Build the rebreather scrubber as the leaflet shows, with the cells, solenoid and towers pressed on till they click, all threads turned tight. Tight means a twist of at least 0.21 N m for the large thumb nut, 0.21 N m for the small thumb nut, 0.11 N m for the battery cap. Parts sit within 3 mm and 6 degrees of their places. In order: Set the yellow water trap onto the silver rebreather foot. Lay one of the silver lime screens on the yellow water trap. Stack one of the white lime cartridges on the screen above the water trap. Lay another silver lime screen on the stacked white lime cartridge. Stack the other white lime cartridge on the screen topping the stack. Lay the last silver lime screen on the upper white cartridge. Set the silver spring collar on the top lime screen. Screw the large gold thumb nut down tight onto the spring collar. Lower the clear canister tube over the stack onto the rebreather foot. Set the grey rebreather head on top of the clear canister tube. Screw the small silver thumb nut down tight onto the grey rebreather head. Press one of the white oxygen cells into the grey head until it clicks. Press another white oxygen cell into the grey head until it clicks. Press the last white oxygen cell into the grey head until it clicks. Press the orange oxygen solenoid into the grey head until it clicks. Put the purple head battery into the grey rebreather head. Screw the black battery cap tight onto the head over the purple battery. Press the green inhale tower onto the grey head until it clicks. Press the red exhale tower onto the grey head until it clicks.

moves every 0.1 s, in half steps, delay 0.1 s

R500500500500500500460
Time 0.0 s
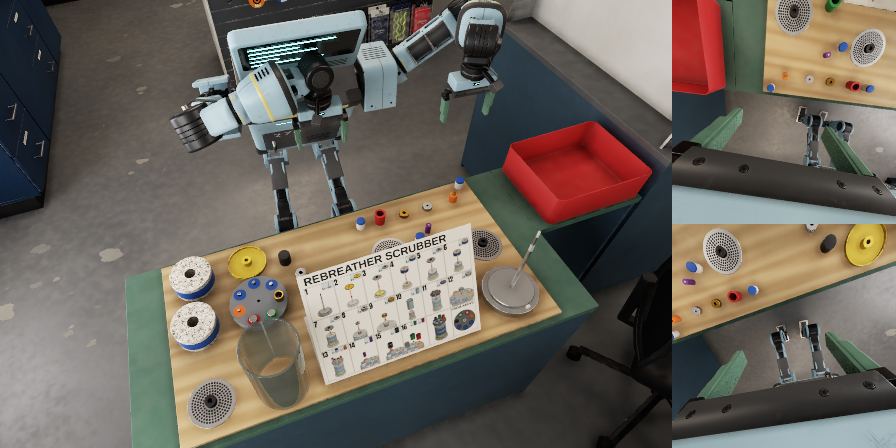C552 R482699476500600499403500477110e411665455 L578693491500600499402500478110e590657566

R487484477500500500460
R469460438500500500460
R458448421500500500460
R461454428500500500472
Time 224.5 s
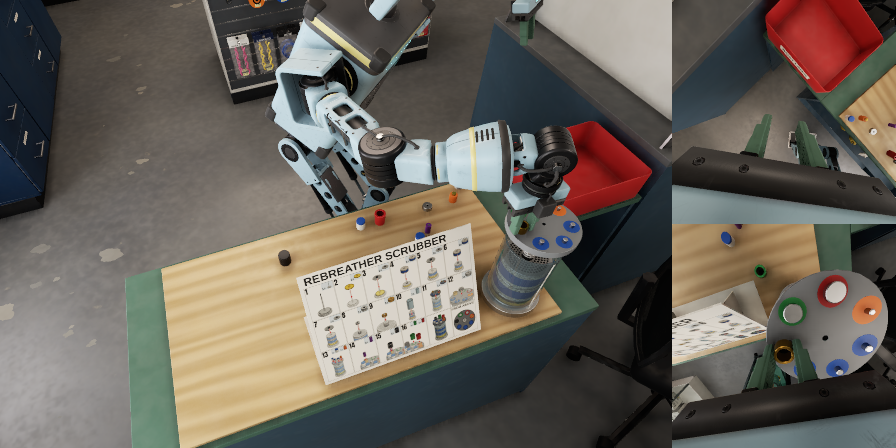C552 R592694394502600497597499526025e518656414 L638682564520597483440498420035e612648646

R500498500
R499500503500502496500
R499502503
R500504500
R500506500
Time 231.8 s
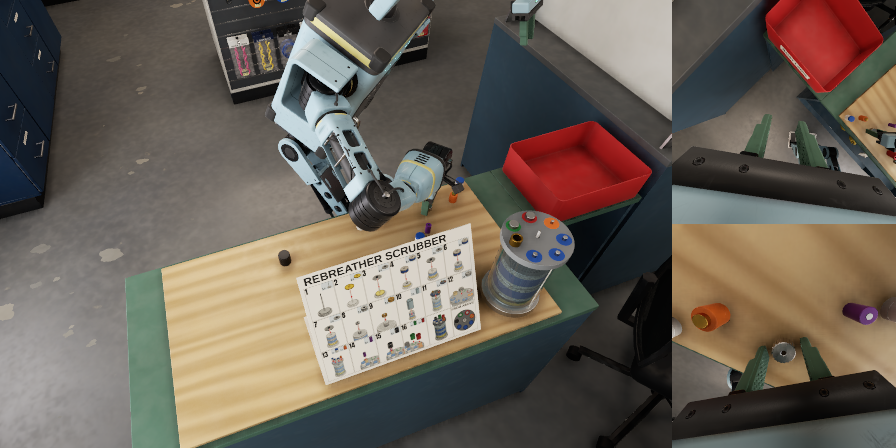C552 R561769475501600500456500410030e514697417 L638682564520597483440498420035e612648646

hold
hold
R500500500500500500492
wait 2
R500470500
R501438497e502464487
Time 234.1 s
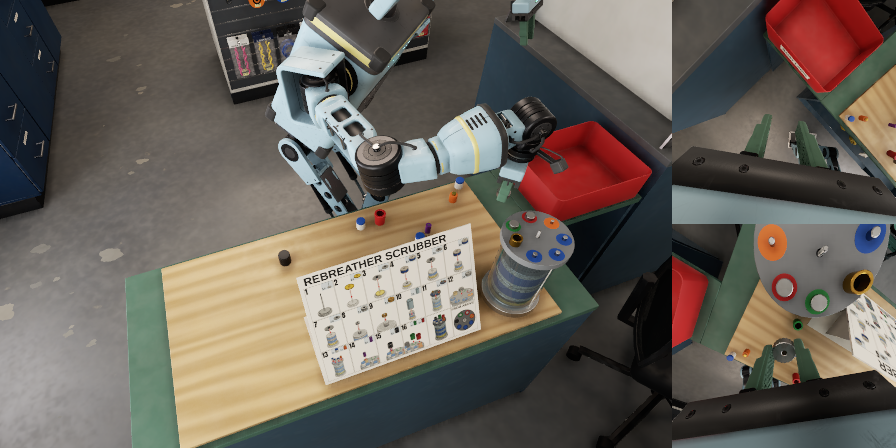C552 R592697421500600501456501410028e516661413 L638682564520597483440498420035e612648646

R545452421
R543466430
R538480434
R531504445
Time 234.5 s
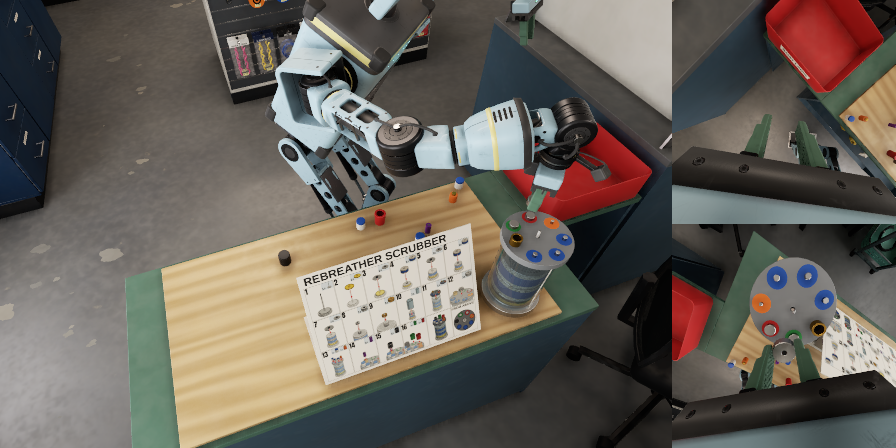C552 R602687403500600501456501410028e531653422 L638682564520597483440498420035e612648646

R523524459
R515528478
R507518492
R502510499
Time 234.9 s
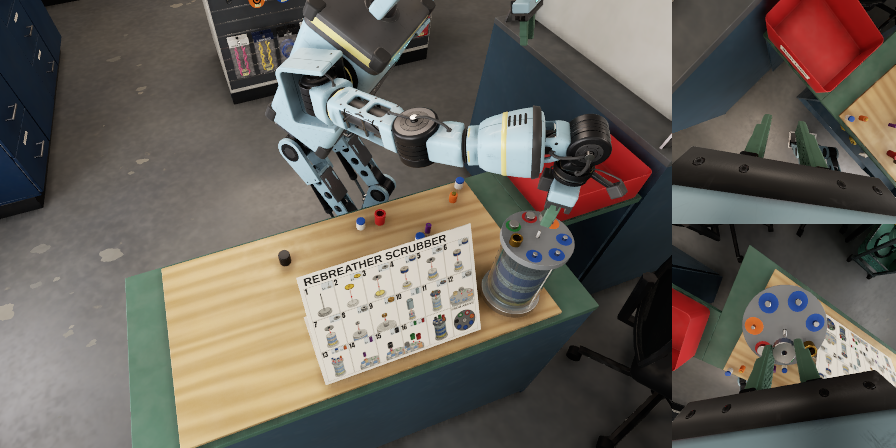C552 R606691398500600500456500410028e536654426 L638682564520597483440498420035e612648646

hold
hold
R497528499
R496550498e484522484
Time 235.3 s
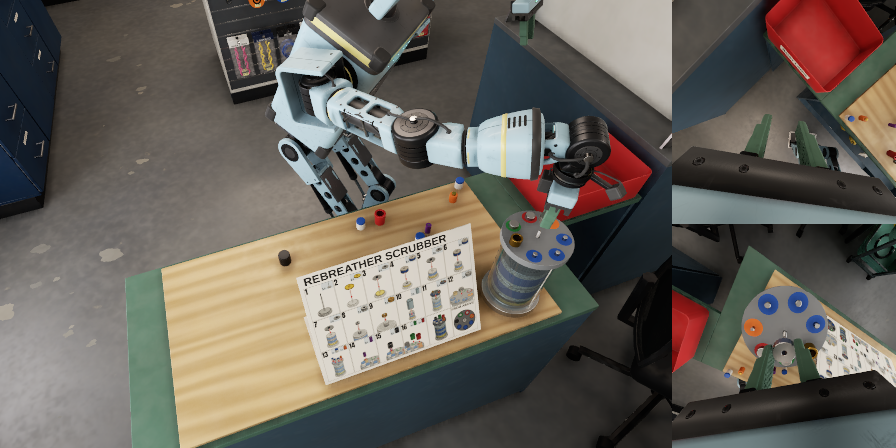C552 R606694398500600499456499410028e535656425 L638682564520597483440498420035e612648646

R498544497e487516489
R500520500
R501506502
hold
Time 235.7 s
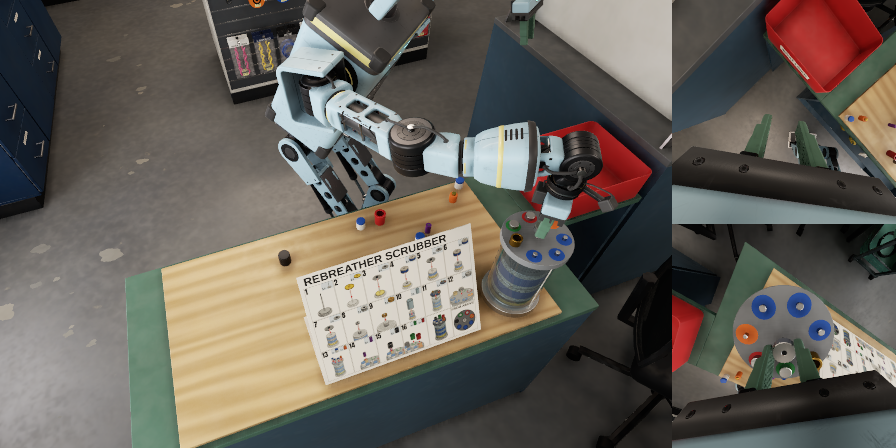C552 R605701397500600499456500410028e534658423 L638682564520597483440498420035e612648646

R500500500
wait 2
R500504500
R500510500502500499500
R500512500
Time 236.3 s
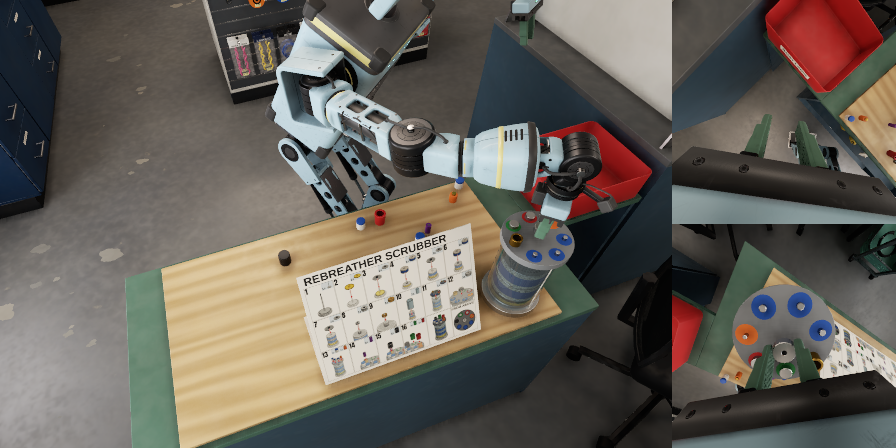C552 R605701397500600500456500410028e534659423 L638682564520597483440498420035e612648646

R500510500
R500510500
R500510500
R500510500
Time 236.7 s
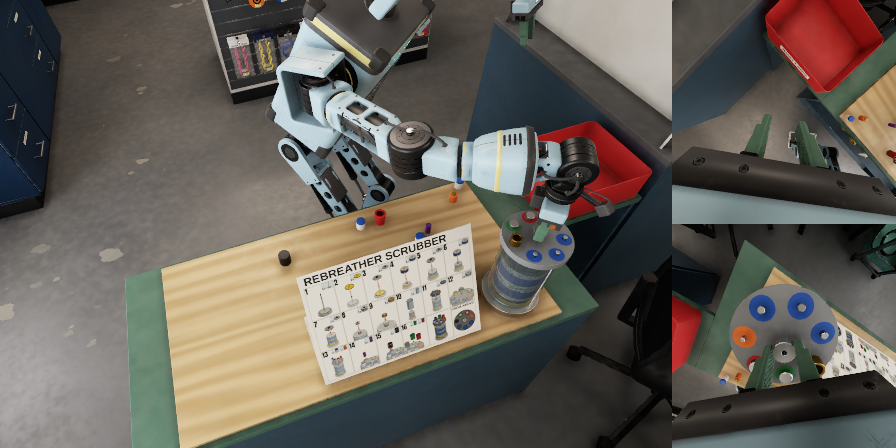C552 R605704397501600500456500410028e533660423 L638682564520597483440498420035e612648646

R500512500
R500512500
R500512500
R500500500
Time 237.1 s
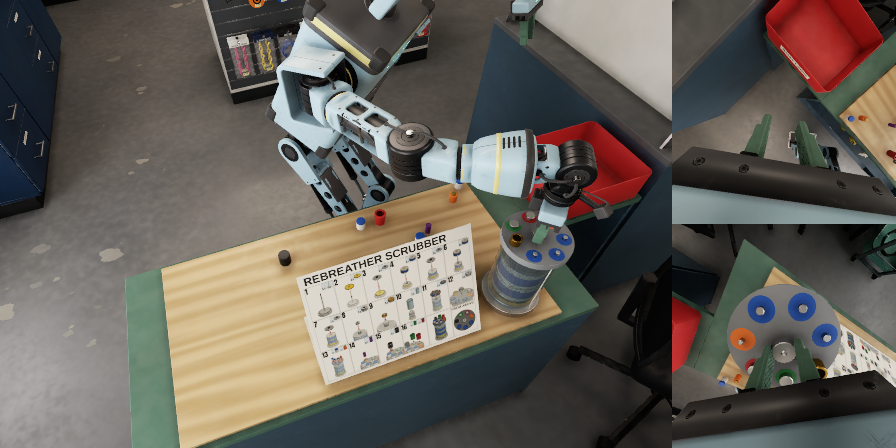C552 R605705397501600500456500410028e533661422 L638682564520597483440498420035e612648646

hold
hold
hold
hold
hold
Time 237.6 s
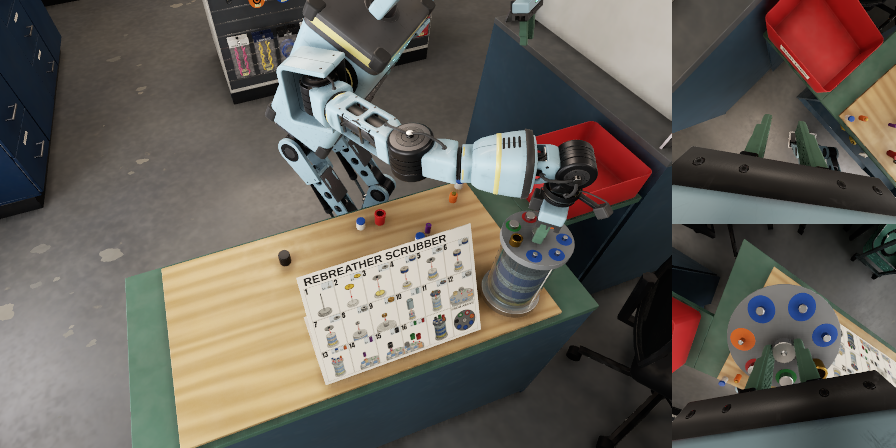C552 R605705397501600500456500410028e533661422 L638682564520597483440498420035e612648646

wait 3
R499500498
hold
R501502497
R502502499
hold
R501502502
hold
R499502503
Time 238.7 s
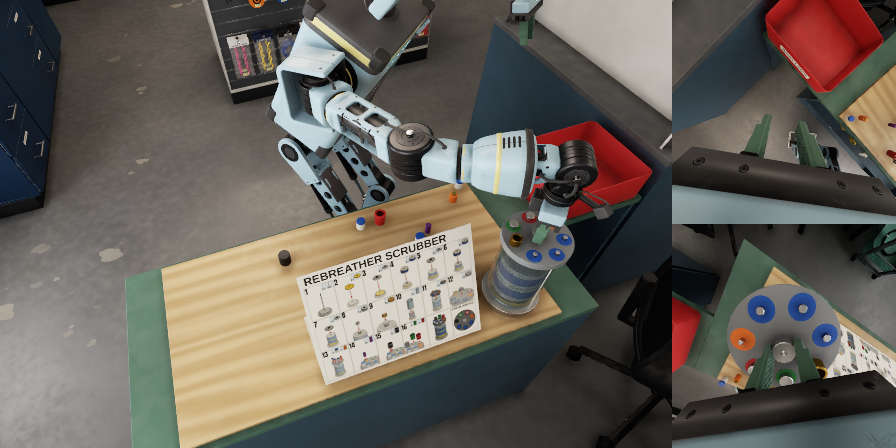C552 R605705397501600500456500410028e533661422 L638682564520597483440498420035e612648646

R497502502
hold
R496502500
R496502498
R498502497
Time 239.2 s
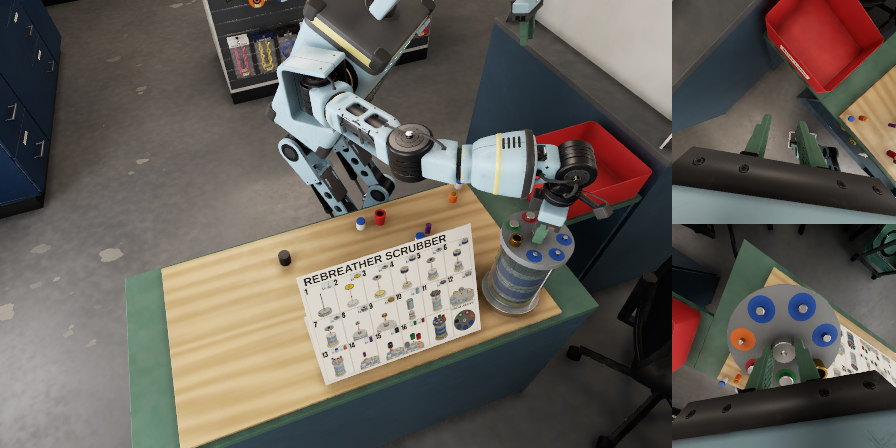C552 R605705397501600500456500410028e533661422 L638682564519597483440498420035e612648646

hold
R499504498
hold
R500508500
R500512500
R500516500
R500500500
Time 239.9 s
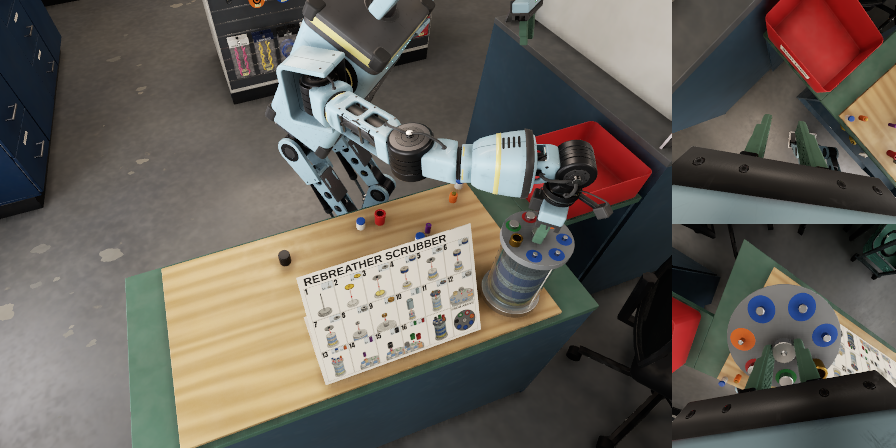C552 R605705397501600500456500410028e533661422 L638682564520597483440498420035e612648646

hold
hold
hold
hold
hold
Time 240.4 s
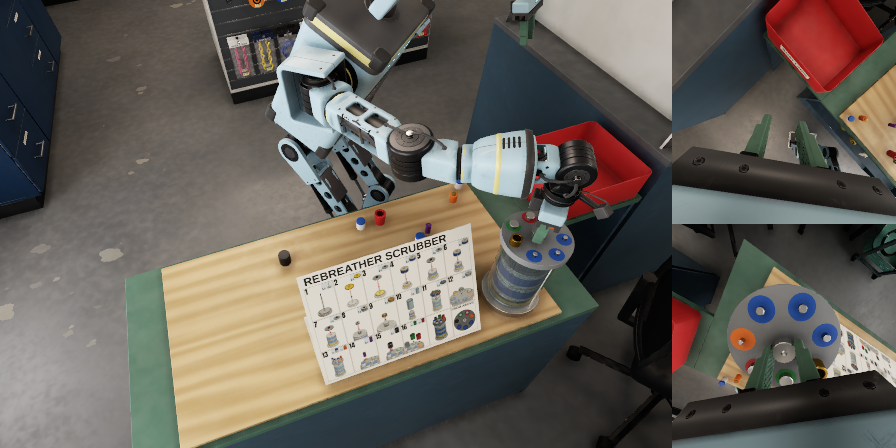C552 R605705397501600500456500410028e533661422 L638682564520597483440498420035e612648646

R500502500
R500504500
hold
R500506500
hold
R500508500
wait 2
R502508499
R499506498
hold
R497508499
R498508501
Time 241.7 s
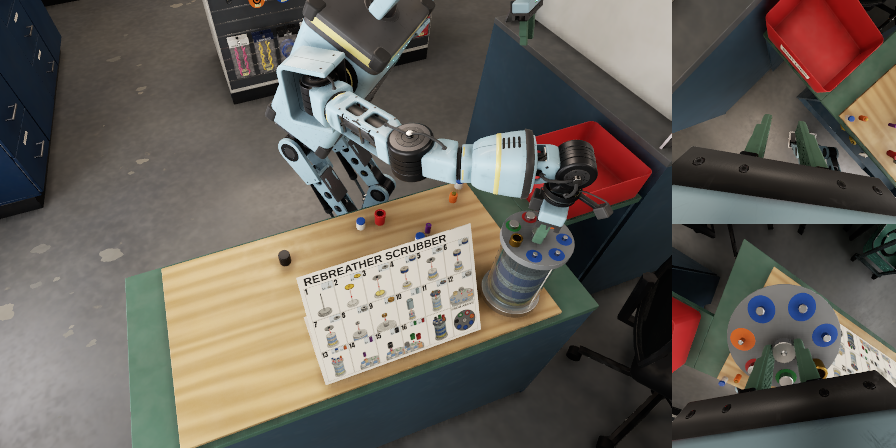C552 R605705397501600500456500410028e533661422 L638682564520597483440498420035e612648646

hold
R499506503
hold
R502508503
hold
R503506501
hold
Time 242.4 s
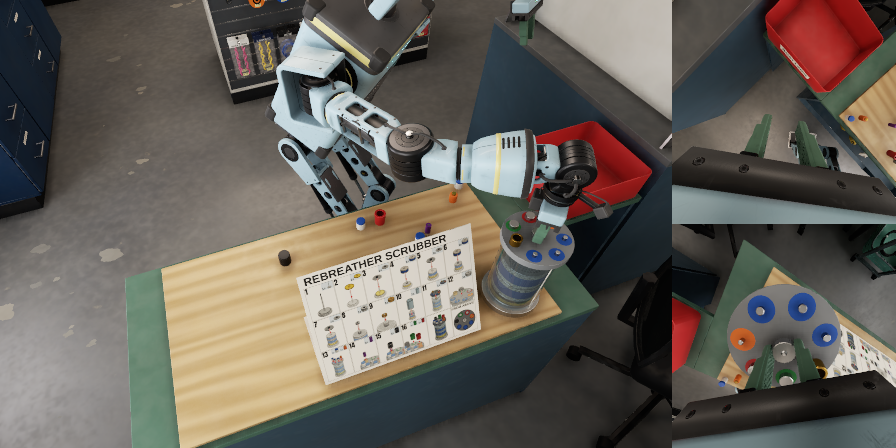C552 R605705397501600500456500410028e533661422 L637682564520597483440498420035e612648646

R504508500
hold
R502506496
hold
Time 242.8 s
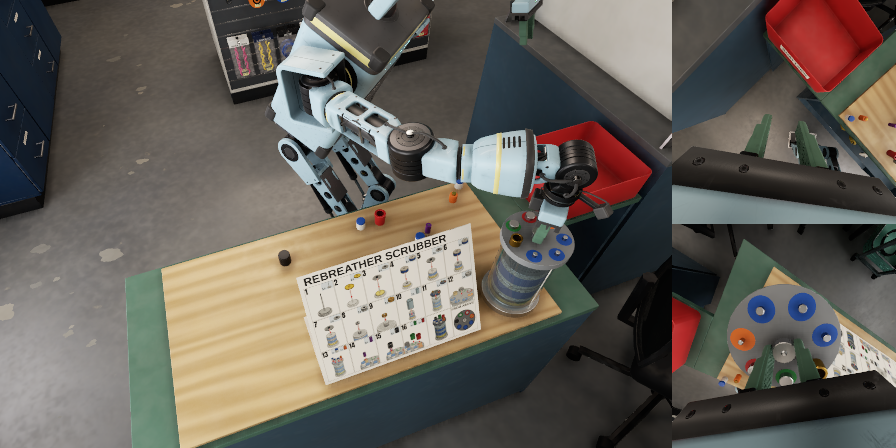C552 R605705397500600500456500410028e534661423 L637682564520597483440498420035e612648646

R504508495
R501508495
R499508494
hold
R498508497
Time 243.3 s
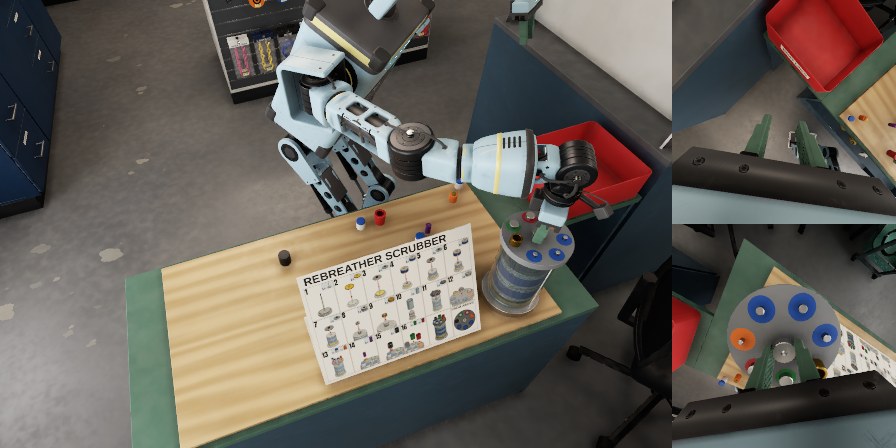C552 R605705397500600500457500410028e534661423 L638682564520597483440498420035e612648646

R497508495
R495508496
R495508499
hold
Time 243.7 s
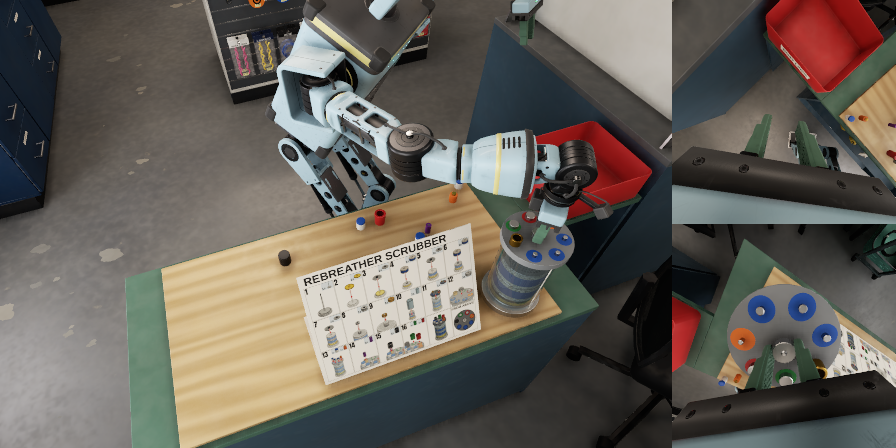C552 R605705397501600500457500410028e533662422 L638682564520597483440498420035e612648646

R494508501
hold
R495508503
R494508506
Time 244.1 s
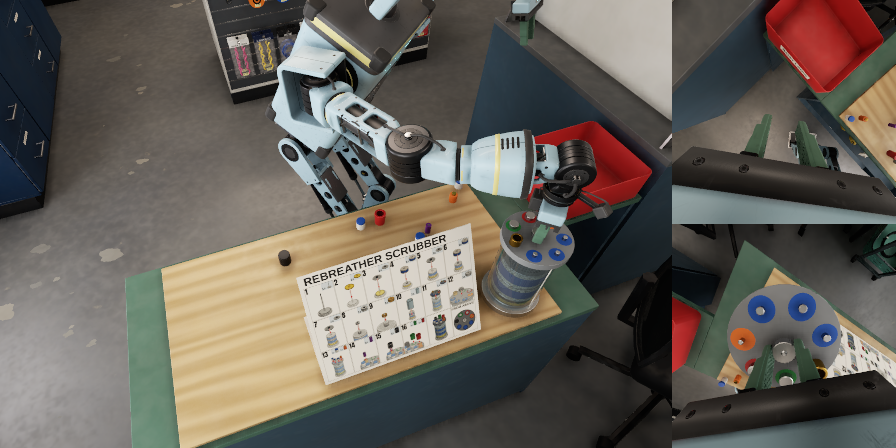C552 R605705397501600500457500410028e532662422 L638682564519597483440498420035e612648646

R497508506
R498508504
R501508502
R503506501
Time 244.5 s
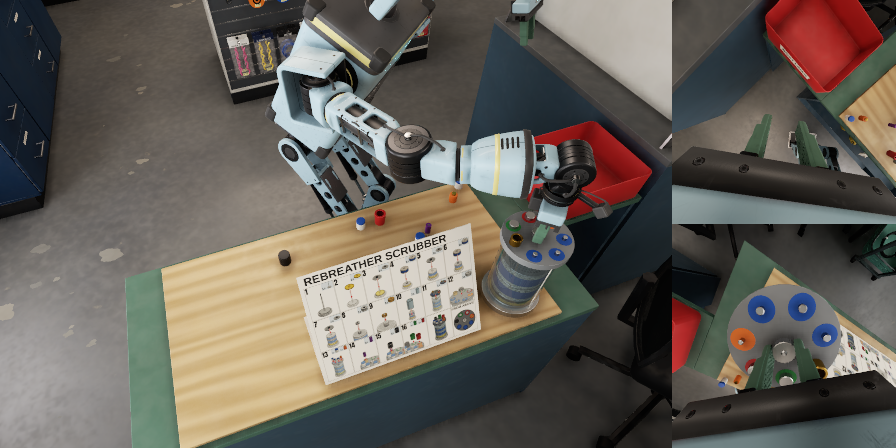C552 R605705397501600499456500410028e533662422 L638682564520597483440498420035e612648646

R503508498
hold
hold
R501508497
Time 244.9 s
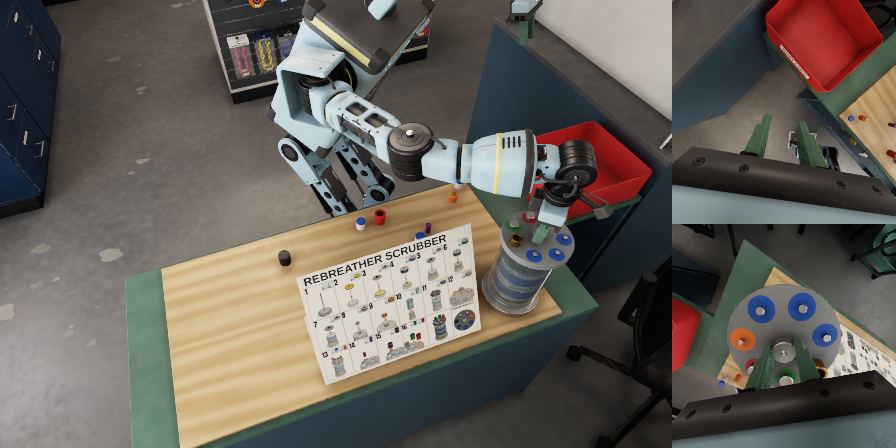C552 R605705397501600500456500410028e534662423 L637682564520597483440498420035e612648646

hold
R503508498
R507508496
hold
R506508494
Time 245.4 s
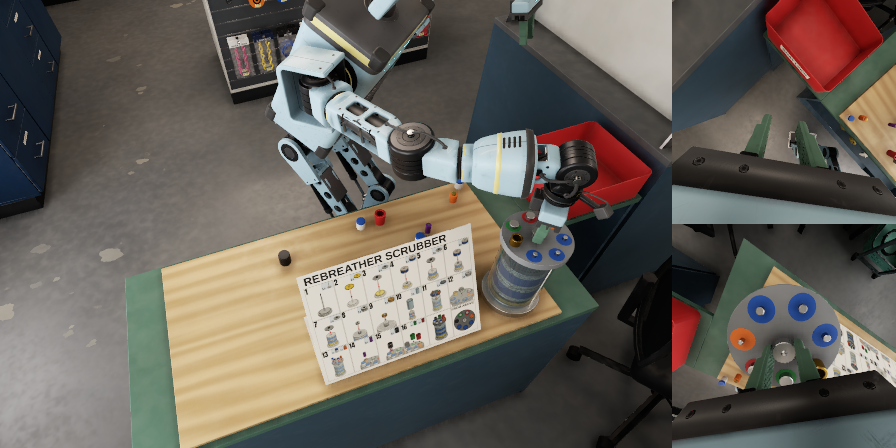C552 R605705397500600500456500410028e534662423 L637682564520597483440498420035e612648646

R502502499500500500500
hold
hold
R503502498
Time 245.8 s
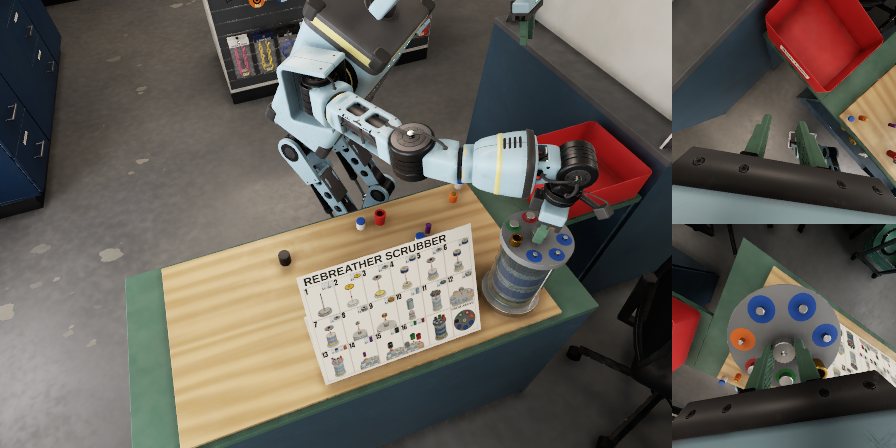C552 R605705397500600500457500410028e534662423 L638682564520597483440498420035e612648646

hold
R503504498
R503508498
R503510498
R503514498
R503518498
R503522498
R502502499
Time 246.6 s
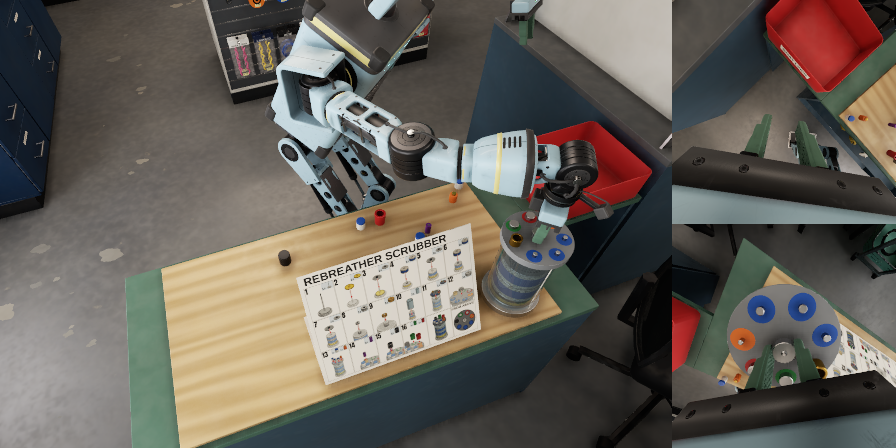C552 R605705397500600500457500410028e534662423 L637682564520597483440498420035e612648646

hold
hold
hold
hold
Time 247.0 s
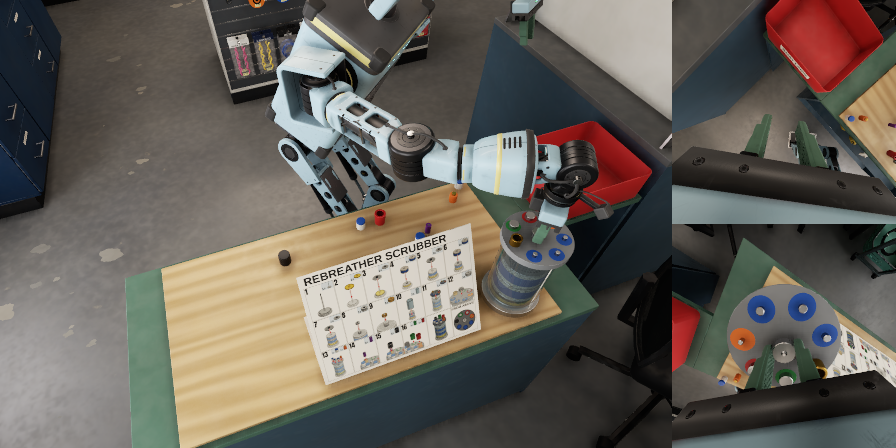C552 R605705397500600500457500410028e534662423 L638682564520597483440498420035e612648646

hold
R502502499500542500500
R502502499500586500500
R502502499500602500500
R502502499500602500500
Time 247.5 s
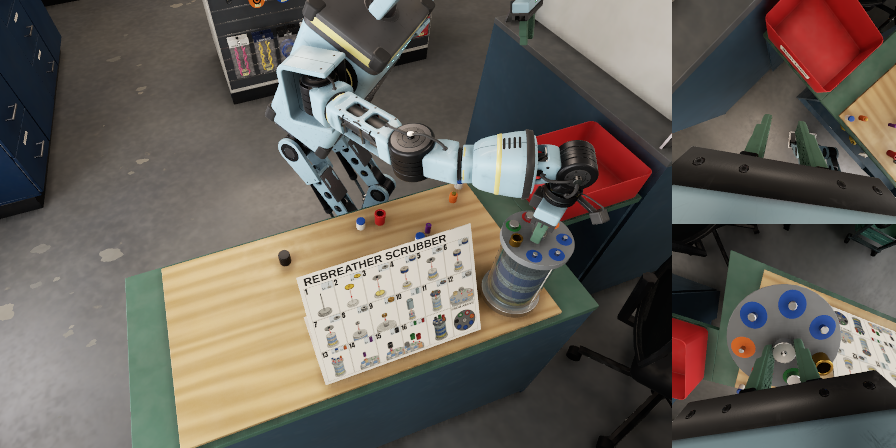C552 R605705397500600500431500427028e534662423 L638682564520597483440498420035e612648646

R502502499500604500500e497498499
R502502499500604500500
R502502499500602500500
R502502499500602500500
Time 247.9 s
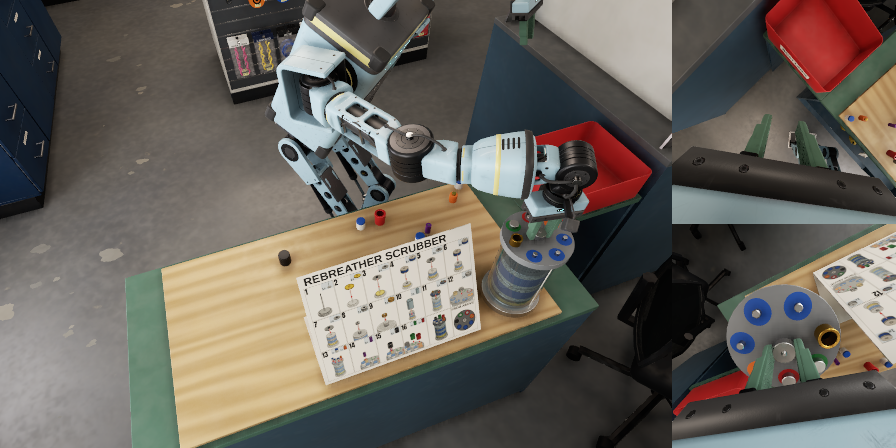C552 R605705397501600500400501505028e533663423 L637682564520597483440498420035e612648646

R502502499500604500500e499498498
R502502499500604500500
R502502499500604500500
R502502499500602500500
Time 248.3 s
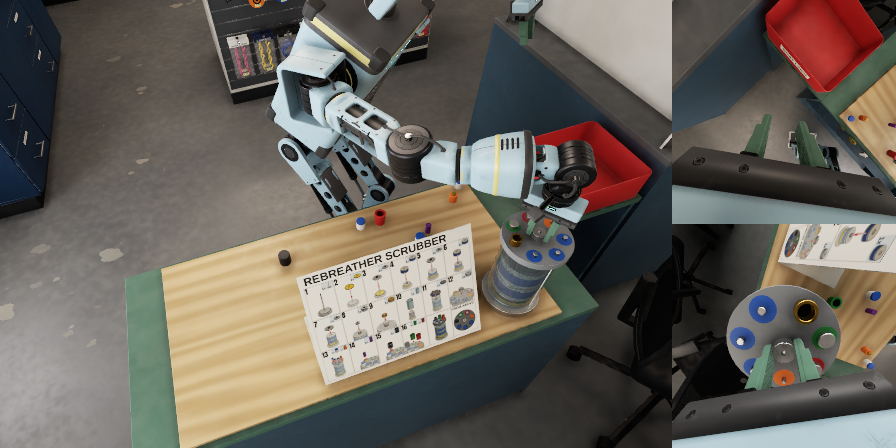C552 R605705397501600500432501573028e533663422 L638682564520597483440498420035e612648646

R502502499500602500500
R502502499500596500500e500498500
R502502499500560500500
R502502499500522500500
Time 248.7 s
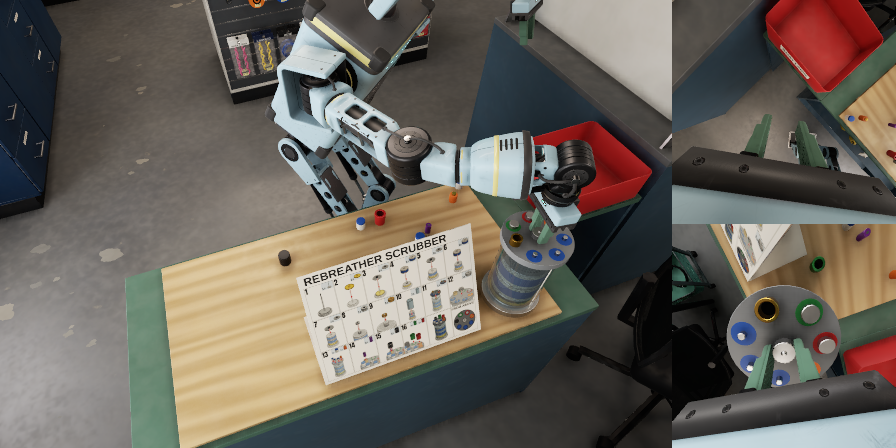C552 R605705397501600499495501600028e533663422 L638682564520597483440498420035e612648646

hold
R502502499500502500500
hold
hold
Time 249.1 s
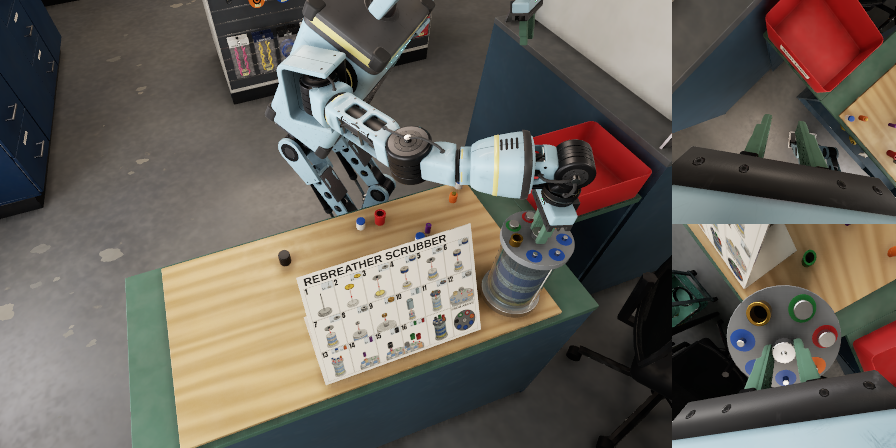C552 R605705397501600499500501600028e533663422 L638682564520597483440498420035e612648646

R500500500
hold
hold
hold
R502502499500454500510
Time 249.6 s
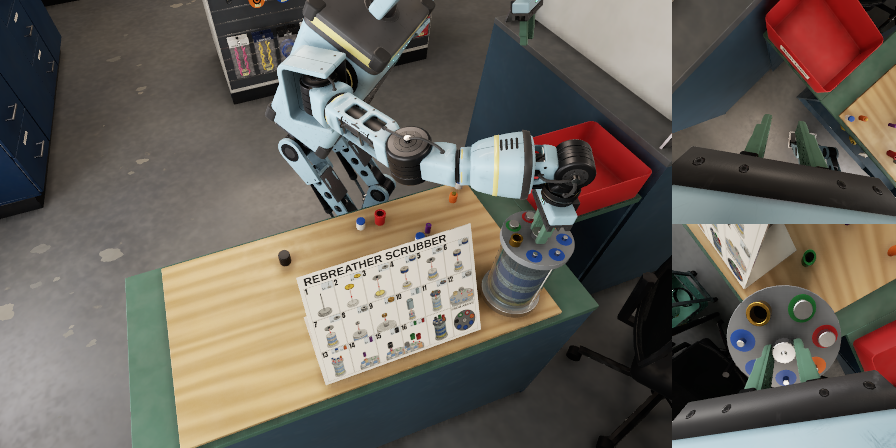C552 R605705397501600499500501600028e532663422 L638682564520597483440498420035e612648646

R502502499500408500509
R502502499500390500500
R500500500500390500500
R500500500500390500500e498496501
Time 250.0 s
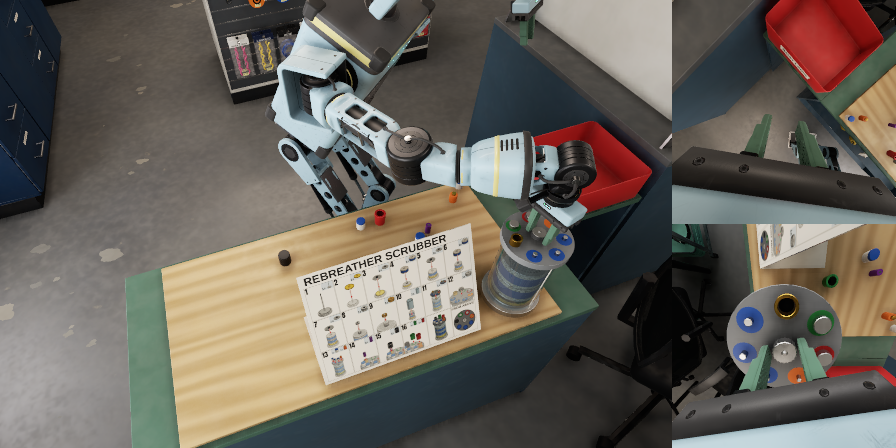C552 R605706397501600500432501573037e533664422 L638682564520597483440498420035e612648646

R500500500498390501500
R500500500498392501500
R500500500500392500500
R500500500500390500500e497496499
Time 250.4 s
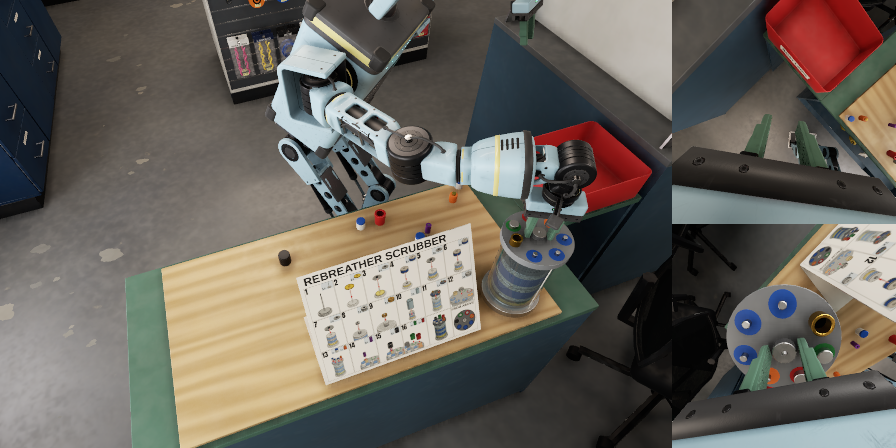C552 R605706397501600499400501499037e533663422 L638682564520597483440498420035e612648646

R500500500500390500500
R500500500500390500500
R500500500500390500500e496496500
R500500500499390498500
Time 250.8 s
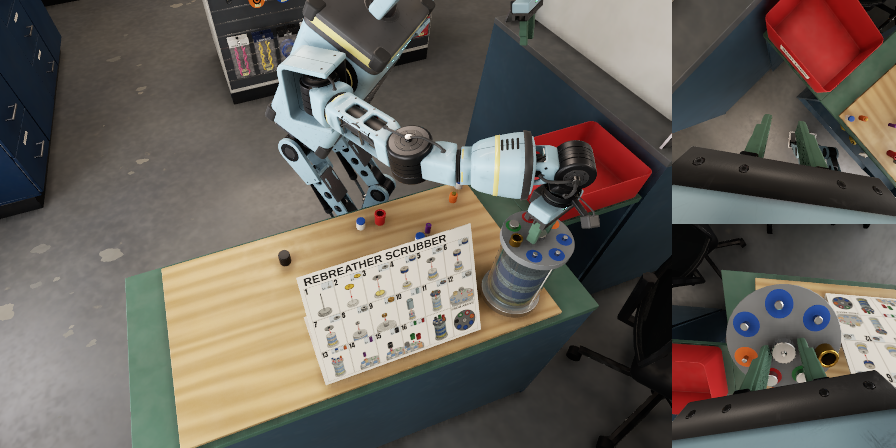C552 R605706397501600500433500426037e533662422 L638682564520597483440498420035e612648646

R500500500499390498500
R500502500498390501500
R500500500498390501500
R500500500500390500500e500494500
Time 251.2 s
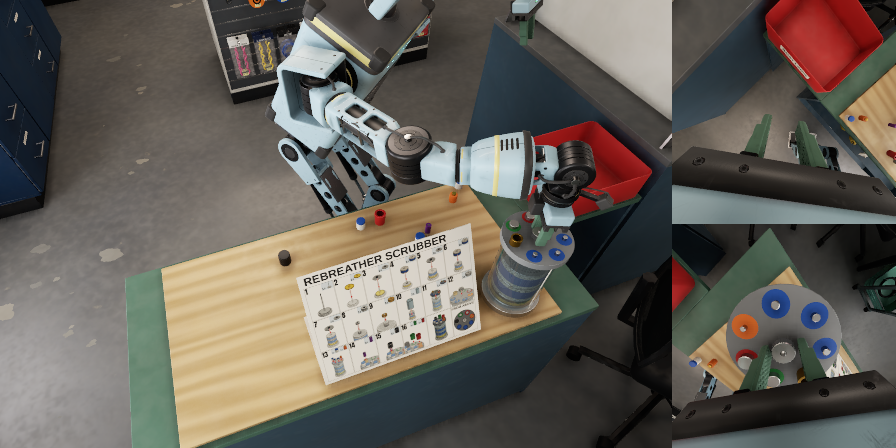C552 R605706397501600500500500400037e532663422 L638682564520597483440498420035e612648646

R500500500500392500500
R499500498497392499500
R500500500497390499500
R500500500498390501500e498494501
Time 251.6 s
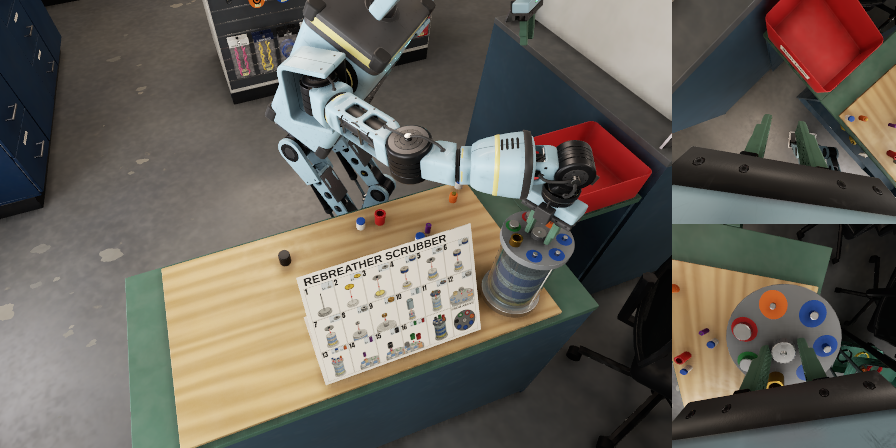C552 R605706397502600499573498432037e532662422 L638682564520597483440498420035e612648646

R500500500500390500500
R500500500500390500500
R500502500498390501500
R500500500498390501500
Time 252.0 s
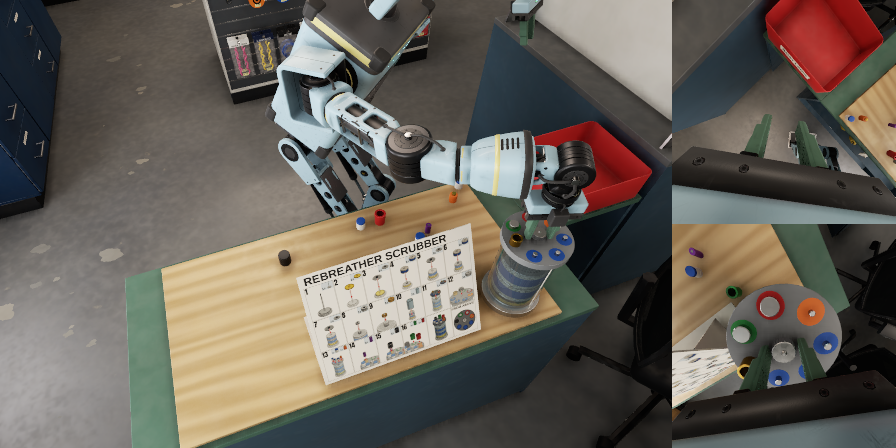C552 R605706397501600500600499509037e532662422 L638682564520597483440498420035e612648646

R500500500500390500500e503494501
R500500500500390500500
R500498500499398498500
R500500500500436500500
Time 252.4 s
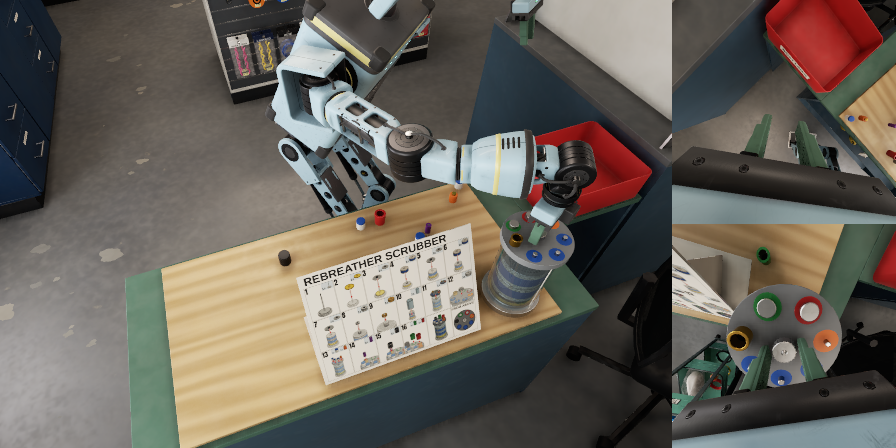C552 R605706397501600500554500584037e532662422 L638682564520597483440498420035e612648646

R500500500500476500500
hold
hold
R499498498500548500486
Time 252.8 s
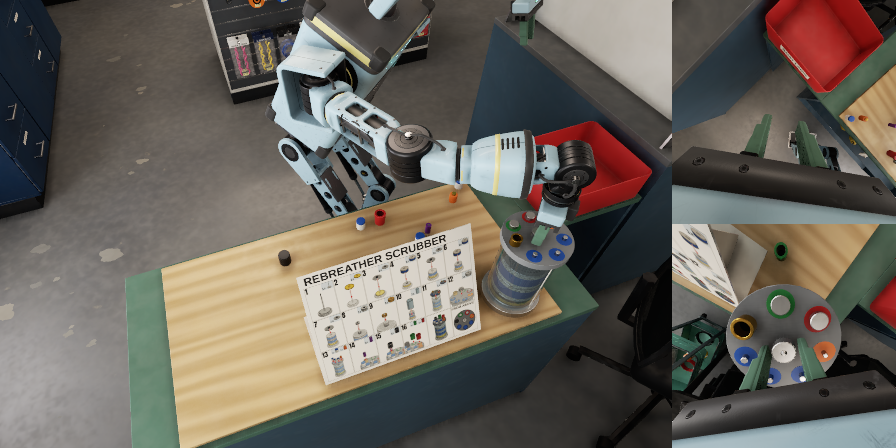C552 R605706397501600500545500589037e532662422 L638682564520597483440498420035e612648646

R499496498500594500500
R500498500500608500500e500494500
R500498500500610500500
R500498500502610499500
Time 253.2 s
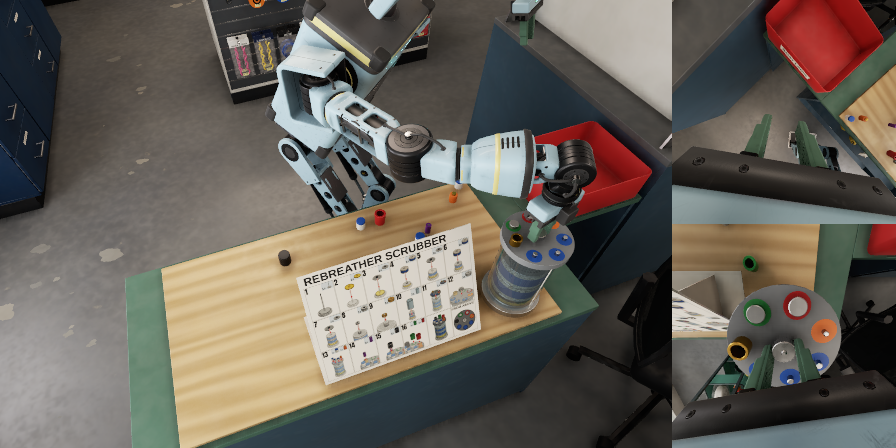C552 R605705397501600499590499544029e532661422 L638682564520597483440498420035e612648646

R500498500502610499492
R500498500500610500500
R500498500500608500500e500494500
R500498500502610499500
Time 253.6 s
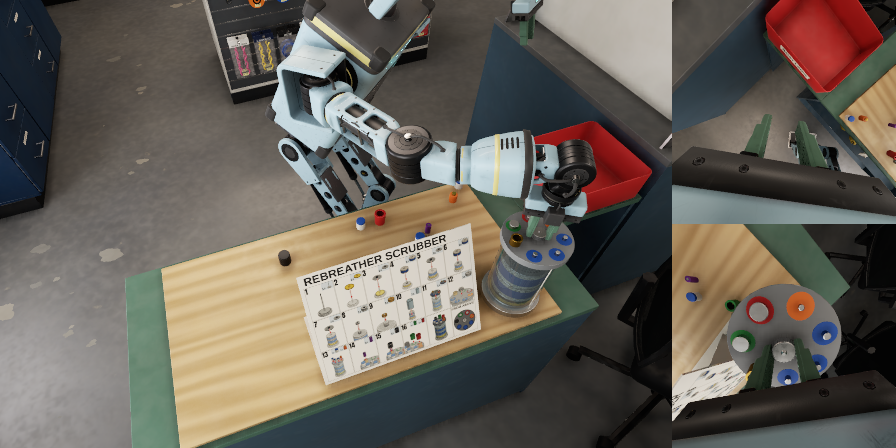C552 R605705397501600499589499454029e532662422 L638682564520597483440498420035e612648646

R500498500502610499500
R500498500502610499500
R502498499502610499500
R502498499502610499500e501496502
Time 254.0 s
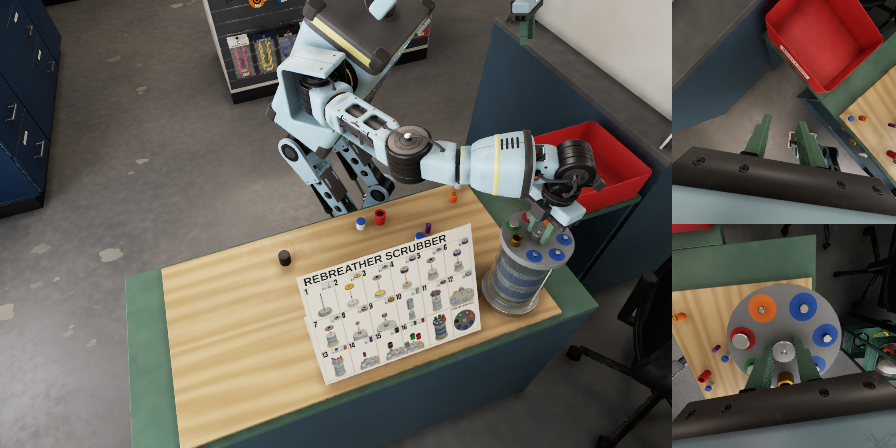C552 R605705397501600499536499407029e532662422 L638682564520597483440498420035e612648646

R502498499502610499500
R502498499502608499500
R502498499502610499500
R502498499502610499500
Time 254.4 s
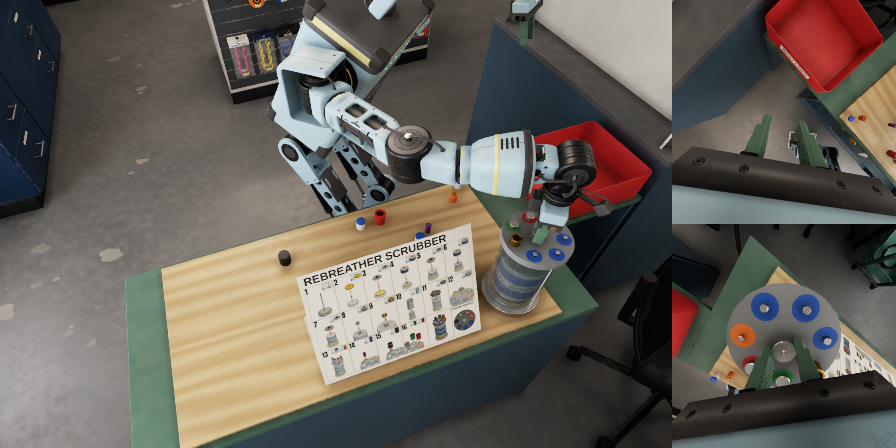C552 R605705398501600499446500416029e533663422 L638682564520597483440498420035e612648646

R502498499502610499500e500496500
R502498499502610499500
R501498497502610499500
R501498497502610499500
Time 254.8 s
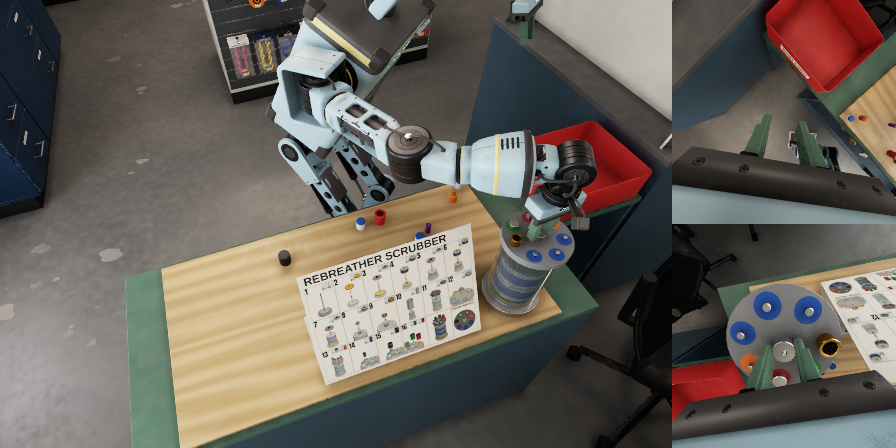C552 R605705398501600500402501483029e533663422 L638682564520597483440498420035e612648646

R502498499500610500500e498496501
R502498499500610500500
R501498497500610500500
R499498498500610500500
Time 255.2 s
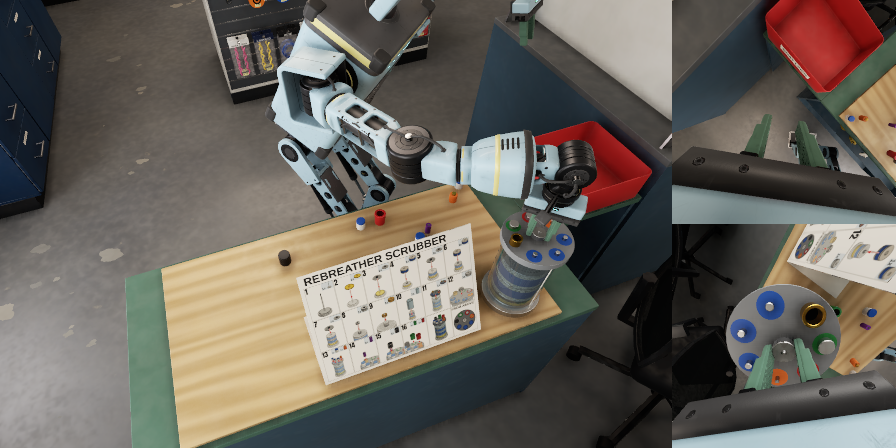C552 R605705398501600500420501561029e533663422 L638682564520597483440498420035e612649646

R499498498500610500500
R499498498500608500500e496496500
R500498500500602500500
R500498500500564500500
